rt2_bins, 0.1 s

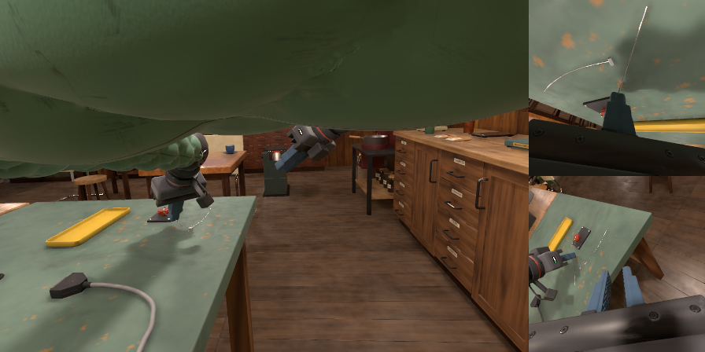R 863 144 130, 65 41 -64, 24 -91 -34, 20. L 969 399 30, 57 8 -82, -14 99 0, 0. Camera 233 546 274, 86 -47 -22, -49 -87 -6

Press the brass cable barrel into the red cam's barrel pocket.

0 128 128 128 128 128 128 210 129 124 128 128 128 143 255
